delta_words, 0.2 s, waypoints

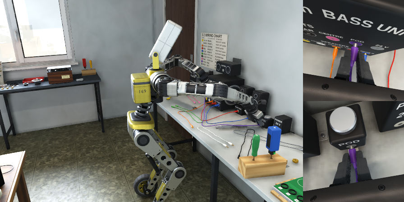R 679 665 1404, 54 82 18, 32 0 -95, 13. L 454 554 1755, 54 82 18, 33 0 -95, 12. Base. Camera 698, -1 33 95, 100 4 0

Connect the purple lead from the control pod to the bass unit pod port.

R right 3 away 1 tipaway 0 close 13 L right 3 away 1 tipaway 0 close 12 B500500500
